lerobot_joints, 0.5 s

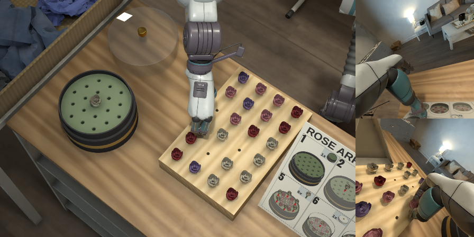R joints 63 115 -38 125 93 -34 17, 562 -508 82, 1 0 -100, 99 16 1, 16, tips 21 32 153, 23 83 155, 9 54 93. L joints 116 8 -42 89 36 -115 47, 831 -53 295, 0 0 -100, -100 0 0, 119, tips 21 13 152, 30 -130 154, 6 -130 154. Torso joints 280. Camera 1223 -335 1441, -43 -16 -89, -30 95 -3
{"right_j1.pos": 63.4, "right_j2.pos": 114.8, "right_j3.pos": -38.2, "right_j4.pos": 125.4, "right_j5.pos": 92.6, "right_j6.pos": -34.2, "right_j7.pos": 17.4, "right_grip.pos": 14, "right_thumb_x.pos": 21.4, "right_thumb_y.pos": 31.8, "right_thumb_z.pos": 153.3, "right_index_x.pos": 22.8, "right_index_y.pos": 82.7, "right_index_z.pos": 155.0, "right_middle_x.pos": 8.8, "right_middle_y.pos": 54.2, "right_middle_z.pos": 92.5, "left_j1.pos": 116.0, "left_j2.pos": 7.8, "left_j3.pos": -41.8, "left_j4.pos": 88.8, "left_j5.pos": 35.6, "left_j6.pos": -115.2, "left_j7.pos": 46.6, "left_grip.pos": 100, "left_thumb_x.pos": 21.4, "left_thumb_y.pos": 13.5, "left_thumb_z.pos": 151.9, "left_index_x.pos": 29.9, "left_index_y.pos": -129.6, "left_index_z.pos": 153.6, "left_middle_x.pos": 5.8, "left_middle_y.pos": -130.1, "left_middle_z.pos": 154.5, "t1.pos": 279.8}

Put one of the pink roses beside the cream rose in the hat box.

{"right_j1.pos": 66.8, "right_j2.pos": 116.6, "right_j3.pos": -33.4, "right_j4.pos": 123.5, "right_j5.pos": 102.0, "right_j6.pos": -40.7, "right_j7.pos": 11.6, "right_grip.pos": 0, "right_thumb_x.pos": 22.6, "right_thumb_y.pos": 43.7, "right_thumb_z.pos": 151.0, "right_index_x.pos": 24.9, "right_index_y.pos": 71.0, "right_index_z.pos": 152.8, "right_middle_x.pos": 8.9, "right_middle_y.pos": 53.5, "right_middle_z.pos": 84.7, "left_j1.pos": 116.0, "left_j2.pos": 7.8, "left_j3.pos": -41.8, "left_j4.pos": 88.8, "left_j5.pos": 35.6, "left_j6.pos": -115.2, "left_j7.pos": 46.6, "left_grip.pos": 100, "left_thumb_x.pos": 21.4, "left_thumb_y.pos": 13.5, "left_thumb_z.pos": 151.9, "left_index_x.pos": 29.9, "left_index_y.pos": -129.6, "left_index_z.pos": 153.6, "left_middle_x.pos": 5.8, "left_middle_y.pos": -130.1, "left_middle_z.pos": 154.5, "t1.pos": 279.9}
